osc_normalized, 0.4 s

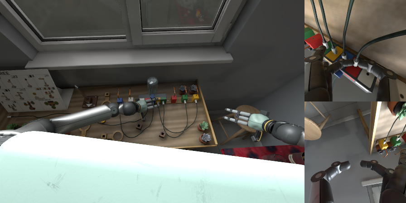R 429 -463 936, 62 12 -77, -3 99 13, 21, tips 0 -20 129, 23 102 129, 0 19 130, -23 103 129. L 496 83 804, 53 -37 -77, -16 85 -51, 7, tips 0 15 129, 23 -78 145, 0 -9 131, -23 -78 146. Base. Camera 118 6 1556, 48 6 -87, 12 -99 0

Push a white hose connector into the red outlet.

[0.000, 0.000, 0.000, 0.000, 0.000, 0.000, 0.66, 0.000, 0.000, 0.000, 0.000, 0.000, 0.000, 0.000, 0.000, 0.000, 0.000, 0.000, 0.000, 0.034, 0.015, 0.006, 0.000, 0.000, 0.000, 1.00, 0.000, -0.013, -0.005, 0.000, 0.000, 0.000, 0.000, 0.019, -0.009, 0.000, 0.000, 0.000, 0.000, 0.000, 0.000]
